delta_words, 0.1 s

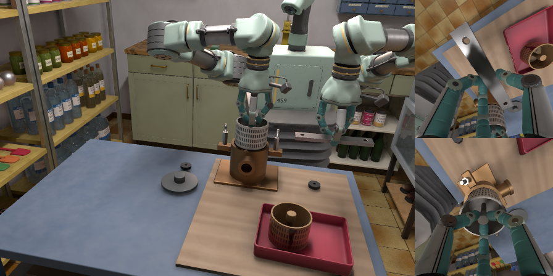R 137 371 872, 0 100 0, -94 0 -33, 15, tips 0 -16 146, 12 7 146, -13 8 147. L 322 358 758, 1 100 0, -19 0 -98, 14, tips 0 32 146, 5 -5 143, -4 -5 145. Base. Camera 1446, 1 44 90, 100 -3 0

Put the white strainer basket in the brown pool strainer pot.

R down 7 away 1 close 14t500517491i480488486m521486486 L up 1 tipaway 0 open 12t500468484i469519469m533522465 B500500500
